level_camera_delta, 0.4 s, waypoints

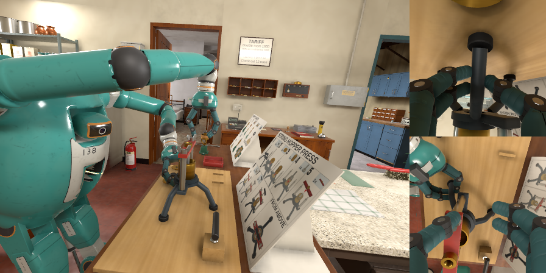R 2 146 695, 0 100 1, 99 0 11, 39, tips 0 -30 146, 12 25 146, -12 25 146. L -76 333 677, 32 66 -68, 90 1 43, 12, tips 0 15 144, 12 -14 146, -12 -14 145. Base. Camera 395, 2 22 97, 100 -7 0

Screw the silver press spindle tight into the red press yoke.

R497501460500498499496t500504499i500500500m500500500 L500500500500500500488t500483493i500513495m500511496 B500500500
